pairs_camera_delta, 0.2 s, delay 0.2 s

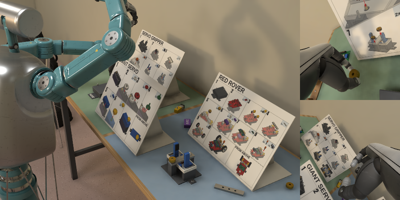R -94 -304 1619, 2 88 48, 63 -38 68, 19, tips 17 23 106, 17 71 107, 6 43 74. L -205 -141 2138, 2 88 48, -39 45 -80, 10, tips 15 -28 124, 15 -62 125, 7 -44 65. Base. Camera 928, -2 -88 -48

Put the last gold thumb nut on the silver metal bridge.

R: position x=+0 y=+0 z=+0 | L: position x=-1 y=-73 z=-40 rotation rx=+0.1 ry=-0.1 rz=-0.1 grip=-10 thumb thumb_x=+1 thumb_y=-14 thumb_z=-4 index index_x=+2 index_y=+13 index_z=-4 middle middle_x=+0 middle_y=-1 middle_z=-2
